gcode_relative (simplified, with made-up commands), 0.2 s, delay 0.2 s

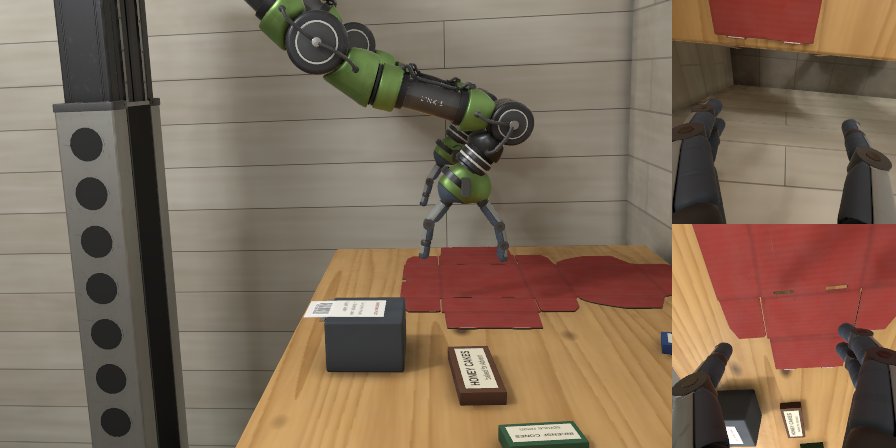R 568 -157 882, -3 -1 -100, 100 0 -3, 117, tips 0 -68 146, 12 66 147, -12 66 147. L 573 382 884, 3 -1 -100, -100 1 -3, 126, tips 0 75 145, 12 -74 147, -12 -74 147. Base. Camera 509 -1431 1187, -12 97 -19, 99 12 -4

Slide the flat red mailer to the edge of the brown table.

T1 G91 G1 X22.0 Y-8.3 Z9.6 A1.3 B-7.1 C3.5 S83.8
T1 M100 (thumb) 0.0 6.8 0.7
T1 M100 (index) 0.0 -7.5 0.7
T1 M100 (middle) 0.0 -7.5 0.7
T2 G91 G1 X26.4 Y-27.6 Z15.8 A-0.7 B-6.8 C-2.7 S126.1
M100 (base) 0.7 -0.2 0.0
